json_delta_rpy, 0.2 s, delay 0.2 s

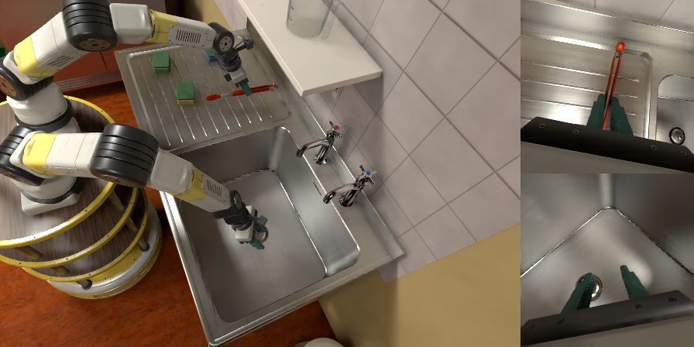R 640 -481 167, 42 -24 -87, -47 -88 2, 50. L 767 15 363, 43 -2 -90, -4 -100 0, 12. Camera 388 -766 1201, 29 44 -85, 92 -38 12

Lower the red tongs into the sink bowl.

{"right": {"position": {"x": -12.9, "y": -27.8, "z": 34.0}, "rotation": {"roll": -1.7, "pitch": -2.5, "yaw": -3.0}}, "left": {"position": {"x": -4.5, "y": -48.8, "z": 0.1}, "rotation": {"roll": -0.2, "pitch": -0.2, "yaw": -6.1}, "grip": 0.06}}
